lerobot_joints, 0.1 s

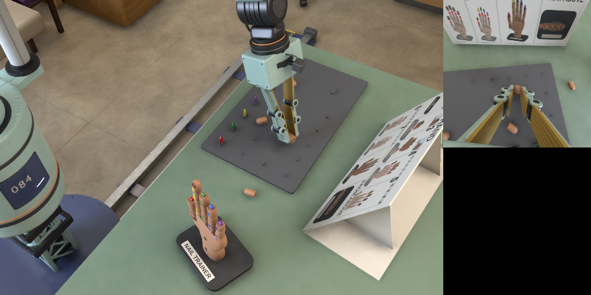R joints -44 44 113 129 -22 -74, 645 458 50, 31 -10 -95, -26 -97 2, 19. Torso joints 121. Base. Camera 972 -275 968, -37 51 -78, 84 55 -5
{"j1.pos": -43.9, "j2.pos": 44.0, "j3.pos": 112.9, "j4.pos": 129.5, "j5.pos": -21.6, "j6.pos": -74.3, "grip.pos": 11, "t1.pos": 120.8, "forward.pos": 0.0, "left.pos": 0.0, "turn_left.pos": 0.0}

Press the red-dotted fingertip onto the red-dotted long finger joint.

{"j1.pos": -45.2, "j2.pos": 44.1, "j3.pos": 112.6, "j4.pos": 126.2, "j5.pos": -24.8, "j6.pos": -77.5, "grip.pos": 5, "t1.pos": 120.7, "forward.pos": 0.0, "left.pos": 0.1, "turn_left.pos": 0.0}
